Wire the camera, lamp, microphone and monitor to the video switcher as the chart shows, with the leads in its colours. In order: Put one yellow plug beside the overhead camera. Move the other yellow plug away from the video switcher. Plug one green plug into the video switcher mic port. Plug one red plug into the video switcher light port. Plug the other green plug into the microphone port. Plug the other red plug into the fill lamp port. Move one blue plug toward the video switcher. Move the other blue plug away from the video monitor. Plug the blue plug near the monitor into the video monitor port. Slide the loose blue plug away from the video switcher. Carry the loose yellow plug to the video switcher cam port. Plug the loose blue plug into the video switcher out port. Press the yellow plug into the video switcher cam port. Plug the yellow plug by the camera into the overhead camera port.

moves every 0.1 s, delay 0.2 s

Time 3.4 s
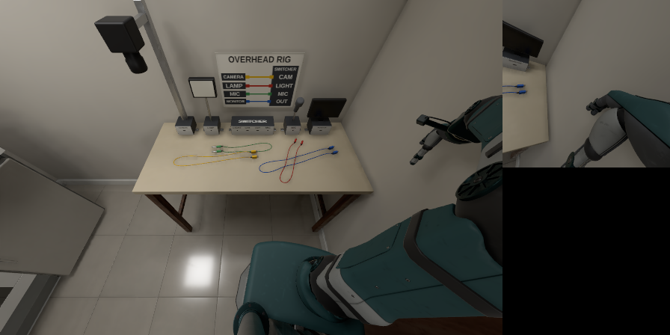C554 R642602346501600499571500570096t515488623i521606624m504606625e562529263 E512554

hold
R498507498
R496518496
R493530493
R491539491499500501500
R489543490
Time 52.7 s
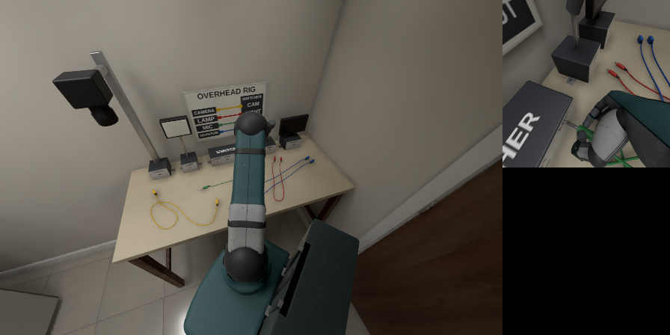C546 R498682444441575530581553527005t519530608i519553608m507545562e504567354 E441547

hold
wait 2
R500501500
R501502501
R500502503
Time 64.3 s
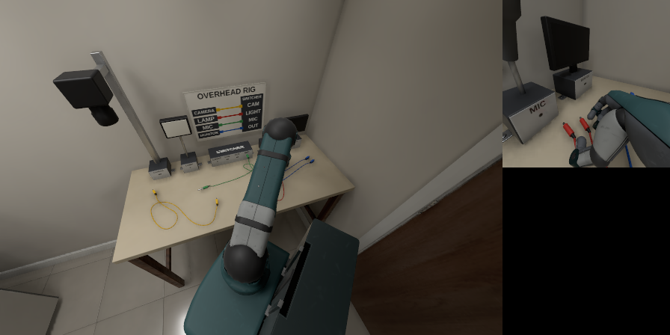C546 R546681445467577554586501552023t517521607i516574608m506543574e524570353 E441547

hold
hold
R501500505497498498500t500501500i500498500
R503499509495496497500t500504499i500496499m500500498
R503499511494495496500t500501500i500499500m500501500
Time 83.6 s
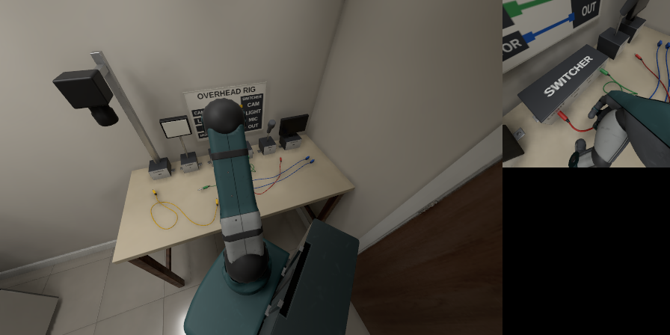C546 R458667417436577508568550554028t516517606i516577607m506544574e488549336 E441547

R493512477514490499500
R493512477514490499500
R493512476515490499500
R493512476515490499500
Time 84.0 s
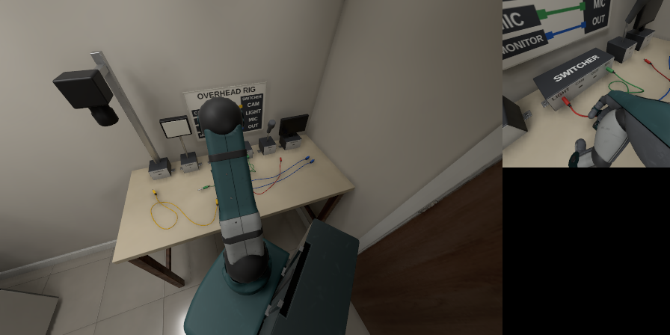C546 R455672407435575515558536573028t516517606i516577607m506544574e486548334 E441547

R493512477514491498500
R493513477514491498500
R492512478515491499500
R493510480513493499500
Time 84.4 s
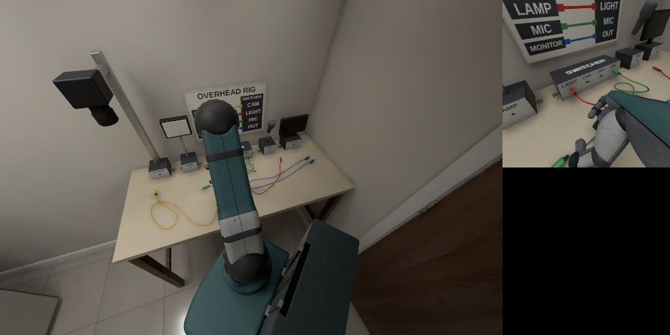C546 R453677397435573521547517587028t516517606i516577607m506544574e483552339 E441547

R495508484510494499500
R497505491
R498502497502499500500
hold
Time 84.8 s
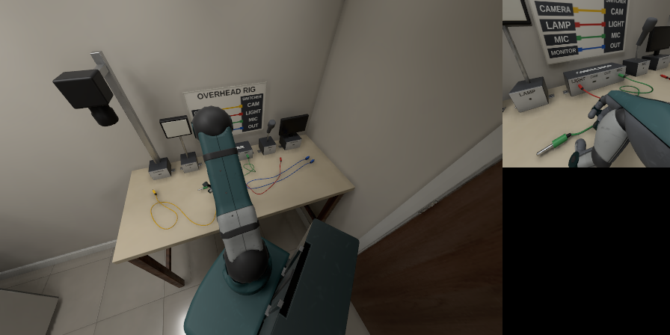C546 R451681390434570527538501592028t516517606i516577607m506544574e479559344 E441547

hold
hold
R490505504500498500500
R479510507500496500500
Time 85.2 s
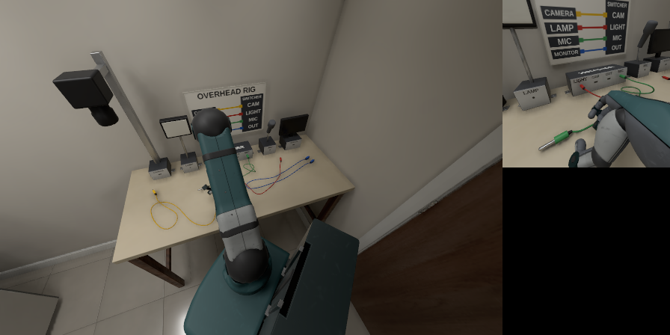C546 R451681390434570527538500593028t516517606i516577607m506544574e478559344 E441547

R475512508500496500500
R478512507500496501500
R484511505
R490511503500498500500
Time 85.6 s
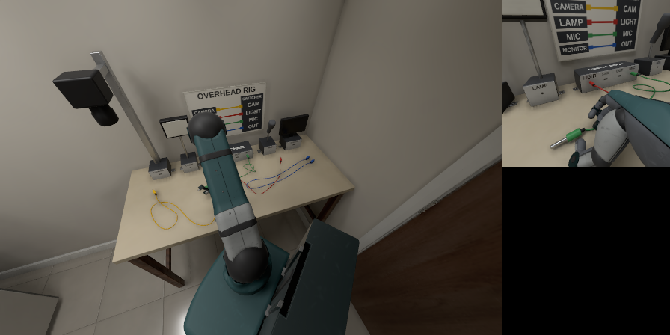C546 R441686393432569523532500595028t516517606i516577607m506544574e473564346 E441547

R493511502
R494511502500499500500
R496507501
hold
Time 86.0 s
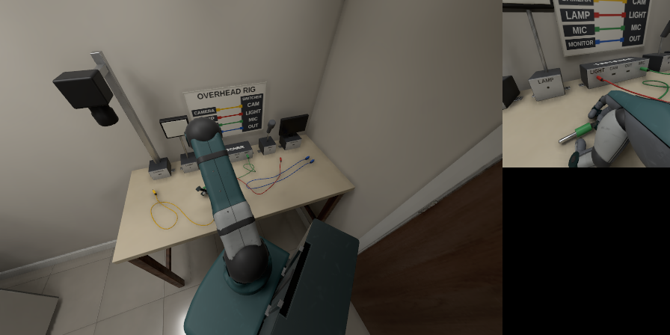C546 R438691394431569522530500595028t516517606i516577607m506544574e470569349 E441547

hold
Rt500505500i500495501
hold
hold
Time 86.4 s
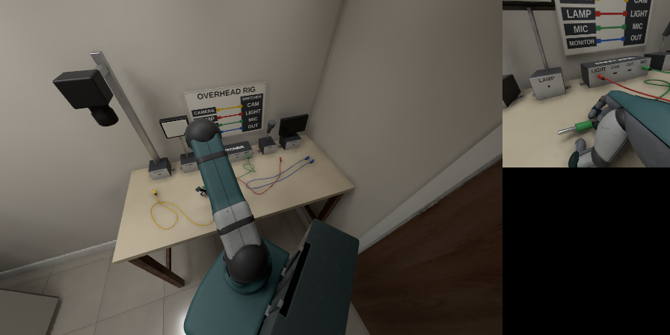C546 R437691394431569522530500595025t517519606i516574607m506544574e470569349 E441547

Ri501495500
Rt500502500i501495500
Ri501495500
Rt499497500i500495500
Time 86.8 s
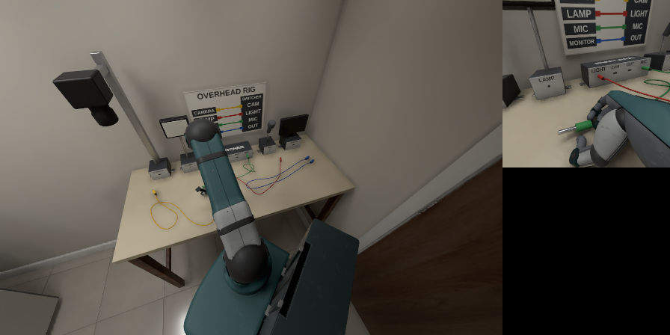C546 R437691394431569522530500595019t517522606i517569608m506544574e470569349 E441547

Ri500495500
Rt499500500i499500500
Rt500509498i501494497m500500499
Rt501517496i502488494m500500497
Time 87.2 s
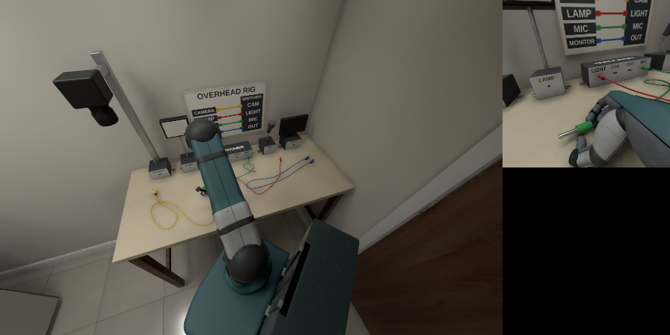C546 R437691394431569522530500595019t517521606i518565608m506544574e470569349 E441547

Rt502521493i504483491
R500501500t502517494i503485493m500500497
Rt502513495i500486494m500500497
Rt501510496i497492497m500500497
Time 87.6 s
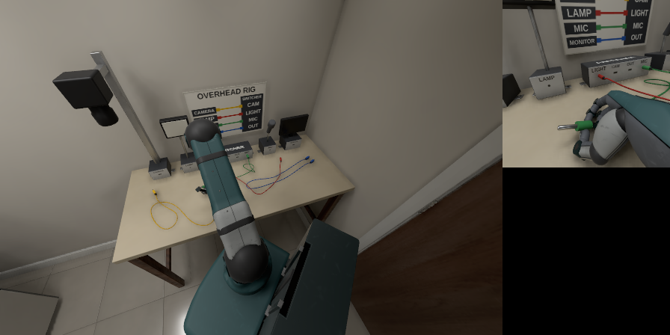C546 R437691394431569522530500595000t518538602i524553602m506544569e470569349 E441547

Rt501510496i498492497m500500497
Rt502511494i500489495m500500497
Rt502512493i501487493m500500497
Rt502510494i501489494m500501497
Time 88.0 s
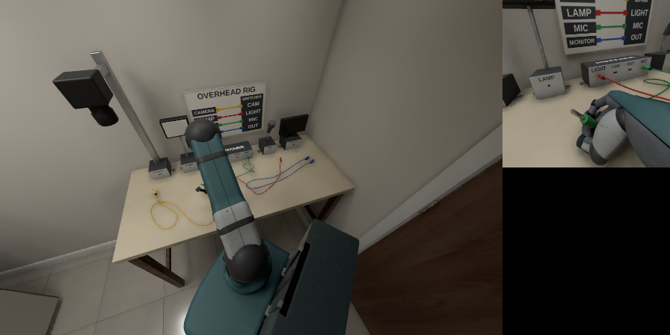C546 R437691394431569522530500595000t517541604i520551605m506544565e470569349 E441547

Rt502511494i502489494
Rt503513493i503487493
Rt503515491i503485491
Rt503517489i503484489
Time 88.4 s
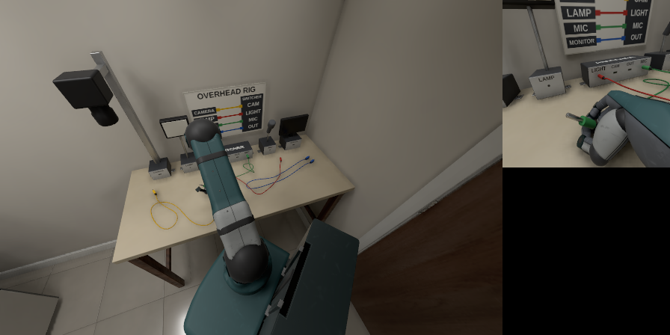C546 R437691394431569522530500595000t517540605i520550606m506545562e470569349 E441547

Rt504518489i504484488
hold
hold
hold
